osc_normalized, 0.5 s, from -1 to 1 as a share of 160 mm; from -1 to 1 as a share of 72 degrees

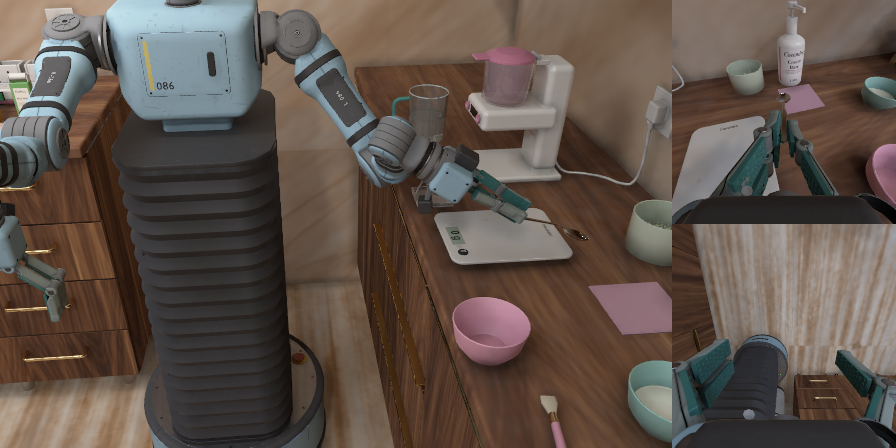R 553 -212 83, 0 0 -100, 0 -100 0, 120. L 424 544 131, 24 85 -47, 96 -27 0, 8. Camera 1243 185 640, -84 7 -53, 9 100 -1

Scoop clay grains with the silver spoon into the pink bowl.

[0.001, 0.002, 0.001, 0.000, 0.000, 0.000, -1.00, -0.299, 0.780, 0.170, -0.166, 0.056, -0.037, 1.00]
